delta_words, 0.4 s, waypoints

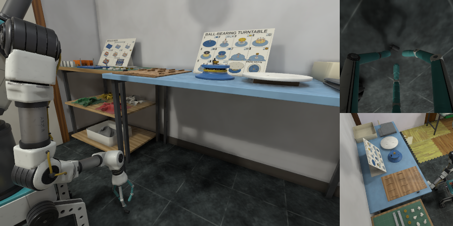R -242 796 709, 13 99 -5, 94 -14 -31, 32, tips 0 -22 199, 19 11 200, -19 11 199. Base. Camera 879, 1 33 94, 100 -2 0

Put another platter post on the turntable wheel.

R left 6 down 44 away 3 tipaway 1 close 1i500500500m500500500 B500500500
